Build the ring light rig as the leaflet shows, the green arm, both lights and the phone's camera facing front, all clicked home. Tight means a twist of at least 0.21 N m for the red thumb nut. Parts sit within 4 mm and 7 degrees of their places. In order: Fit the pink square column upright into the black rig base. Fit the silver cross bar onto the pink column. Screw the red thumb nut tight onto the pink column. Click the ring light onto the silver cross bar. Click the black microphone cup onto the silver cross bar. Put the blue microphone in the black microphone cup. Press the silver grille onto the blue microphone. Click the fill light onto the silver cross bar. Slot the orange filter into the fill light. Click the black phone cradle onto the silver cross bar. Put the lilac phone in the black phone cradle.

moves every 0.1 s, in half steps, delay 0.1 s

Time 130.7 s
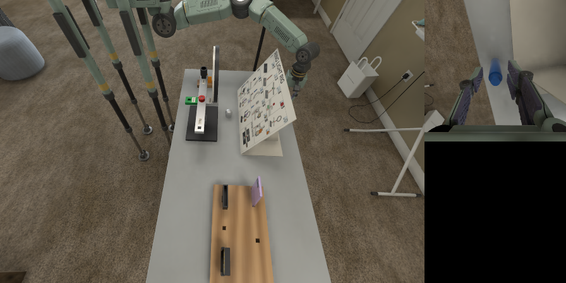C556 R596667427500600500402500521044e532585489

hold
R500500500500500500460
R500500500500500500460
R500500500500500500460
R500500500500500500461
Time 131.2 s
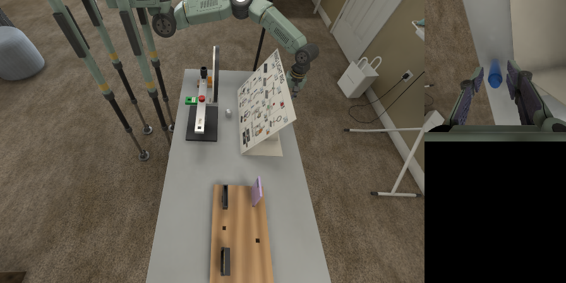C556 R596667427500600500402500521039e532585489

hold
hold
hold
hold
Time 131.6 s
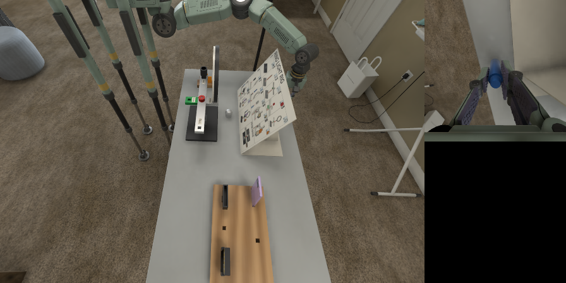C556 R596667427500600500402500521020e532585489

hold
hold
hold
hold
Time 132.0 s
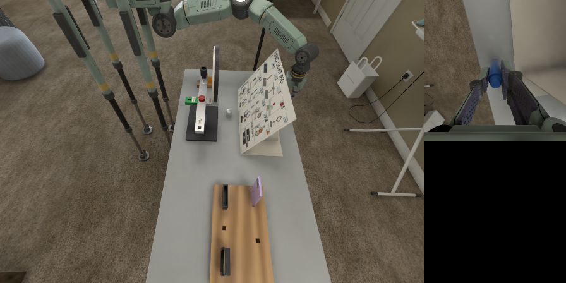C556 R596667427500600500402500521020e532585489

R500482500
R500460500
R504430502498506499500
R507406504499514497500
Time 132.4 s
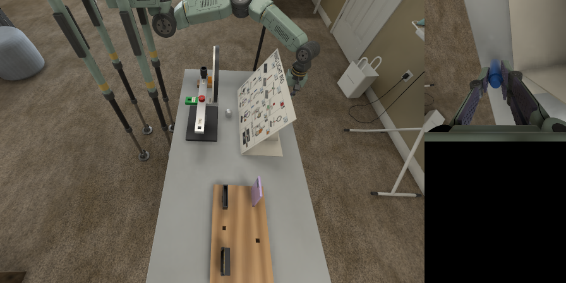C556 R595663427500600500402500521020e532583489

R510386503499520497500
R512376503499524497500
R513370504499526497500
R513368506500526496500
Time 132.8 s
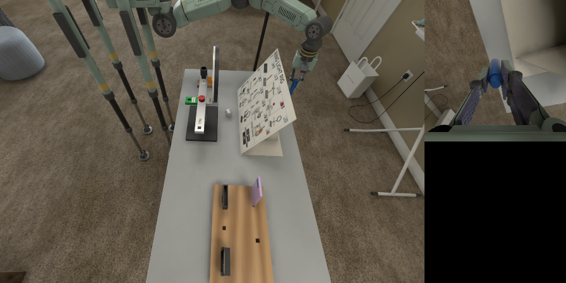C556 R598639428502600499406502535020e529574489

R513372506500526496500
R511372505500528496500
R501382507500528496500
R488396510499526497500
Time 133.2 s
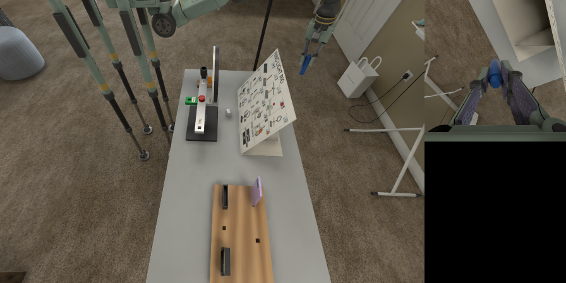C556 R600607430505600497417506556020e524565482

R472414517501526498500
R453434524501528498500
R430454528501528498500e485466595
R413470533500526500500e489484613
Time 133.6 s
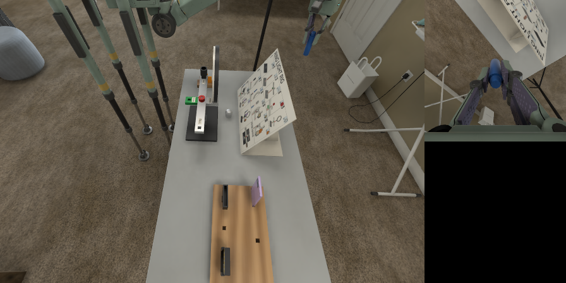C556 R594590433506600496429507570020e521558486

R395488537502528501500e491502623
R380502541504528502500e496524618
R375508541501526503500e486522607
R375510537501526503500e476512591
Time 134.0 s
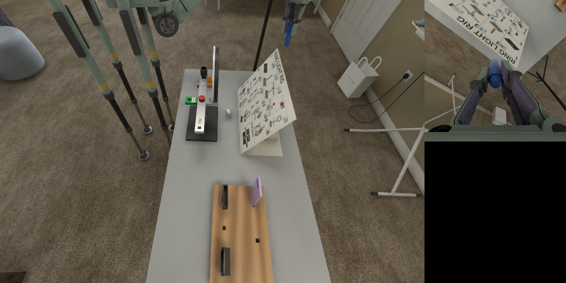C556 R568587442508600496447507585020e517558518

R375514528503526504500e474506572
R372518520505528504500
R376522508504528506500
R375528497504528506500
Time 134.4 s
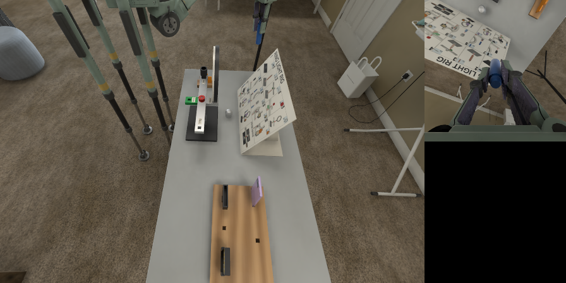C556 R541590447507600497466505594020e511559532

R376532486504526506500
R376534475503526508500
R375538470503528508500e532524471
R378540467502528505500e536524458
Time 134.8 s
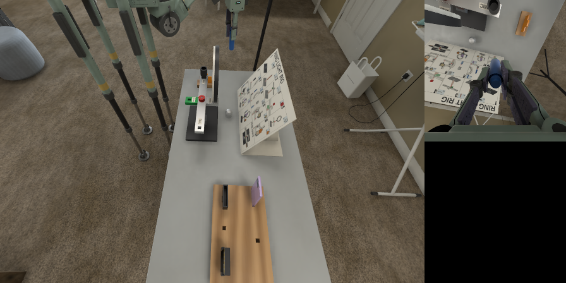C556 R517596444504600498483502599020e511560532

R391544469502524505500
R406546474502520505500e530514452
R445542484e536536462
R477538493500504504500
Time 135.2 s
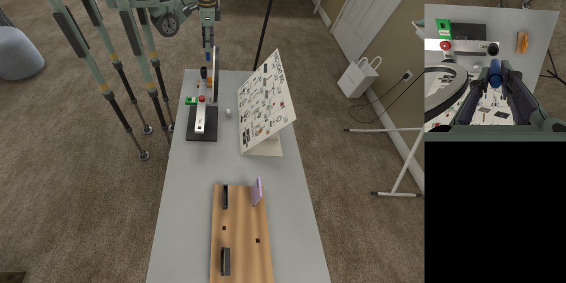C556 R494605438502600500502500600020e518563523

R495524497
hold
hold
hold
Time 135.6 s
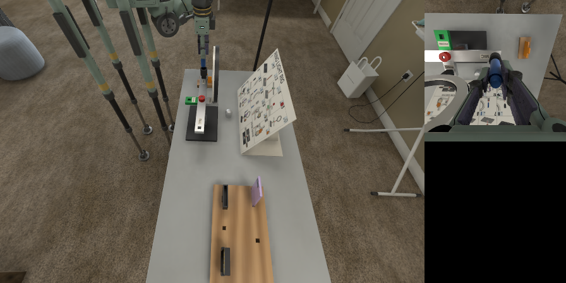C556 R491611437500600500504500600020e521568520

R502506501
R502512501
R503516499
R501516498
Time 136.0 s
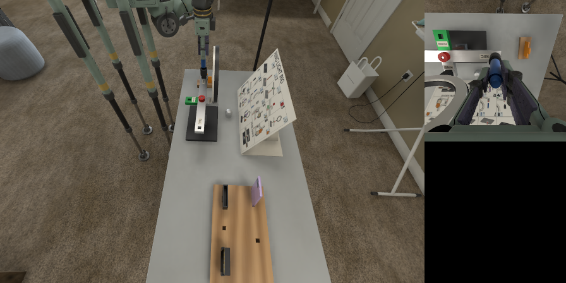C556 R491612437500600500504500600020e522569520

R500516500
R499514502
R500508500
hold
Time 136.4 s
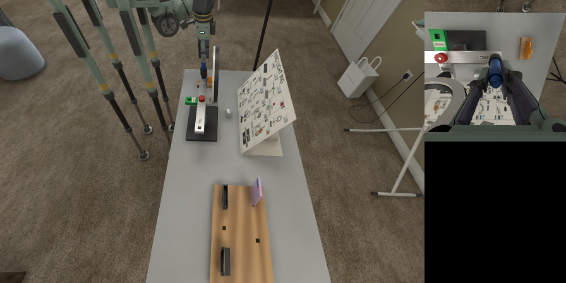C556 R491616437500600500504500600020e522570521

hold
R500510500
R500522500
R500526500
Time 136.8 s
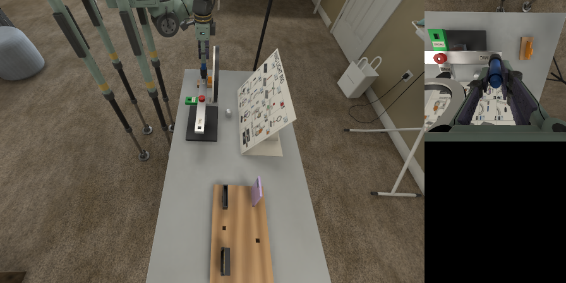C556 R491617437500600500504500600020e523571521

R500522500
R500512500
R500504500
hold
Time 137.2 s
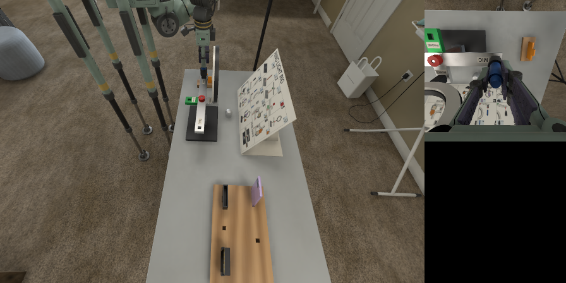C556 R491621437500600500504500600020e523572521

hold
R500502500500500500517
hold
hold
hold
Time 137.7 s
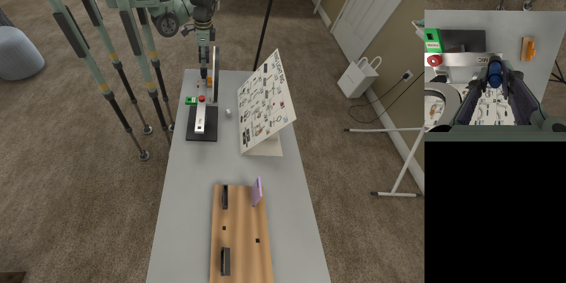C556 R491621437500600500504500600026e523572521

hold
hold
R500490500
R500474500
